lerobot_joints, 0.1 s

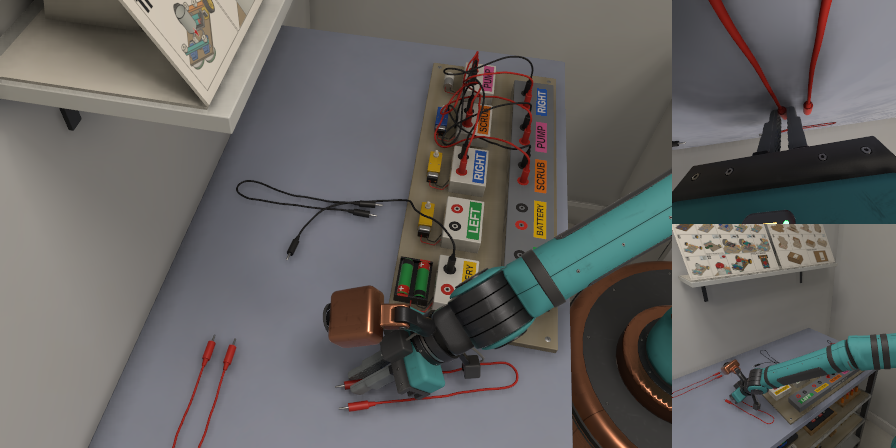R joints -18 2 119 -28 15 34, 755 201 16, 71 10 -69, -15 99 0, 10. Camera 797 588 852, -1 -63 -78, -100 1 0
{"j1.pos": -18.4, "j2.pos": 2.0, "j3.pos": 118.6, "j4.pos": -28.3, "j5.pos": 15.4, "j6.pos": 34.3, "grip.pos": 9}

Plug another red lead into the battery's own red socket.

{"j1.pos": -18.3, "j2.pos": 1.6, "j3.pos": 114.3, "j4.pos": -17.5, "j5.pos": 25.0, "j6.pos": 23.8, "grip.pos": 0}
